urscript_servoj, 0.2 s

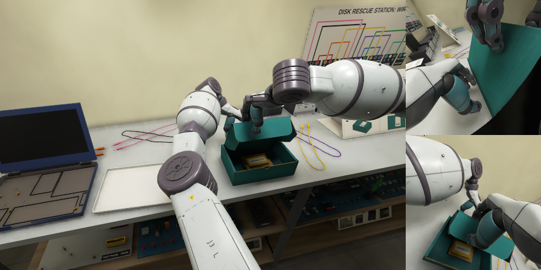R joints 133 26 -82 105 59 -92 78, 783 46 196, 7 0 -100, 100 -4 7, 41, tips 22 29 152, 30 90 154, 6 91 154. L joints 118 15 -67 41 111 -96 -58, 887 40 62, -31 1 -95, 5 100 -1, 50, tips 21 -23 153, 30 -93 155, 6 -93 155. Torso joints 285. Base. Camera 248 325 586, 80 -16 -58, -21 -98 -2
servoj([2.3201, 0.4570, -1.4257, 1.8265, 1.0237, -1.6035, 1.3556]) # right
rq_move(167) # right
set_thumb([0.022, 0.029, 0.152]) # right
set_index([0.030, 0.090, 0.154]) # right
set_middle([0.006, 0.091, 0.154]) # right
servoj([2.0597, 0.2533, -1.1780, 0.7177, 1.9320, -1.6842, -1.0067]) # left
rq_move(148) # left
set_thumb([0.021, -0.023, 0.153]) # left
set_index([0.030, -0.093, 0.155]) # left
set_middle([0.006, -0.093, 0.155]) # left
set_torso([0.285])
set_base([0.000, 0.000, 0.0000])

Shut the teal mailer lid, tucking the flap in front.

servoj([2.2961, 0.4839, -1.4810, 1.9629, 0.8484, -1.6027, 1.4687]) # right
rq_move(187) # right
set_thumb([0.022, 0.030, 0.153]) # right
set_index([0.030, 0.088, 0.154]) # right
set_middle([0.006, 0.088, 0.154]) # right
servoj([2.0620, 0.2470, -1.1787, 0.7025, 1.9311, -1.6883, -1.0140]) # left
rq_move(149) # left
set_base([0.000, 0.000, 0.0003])
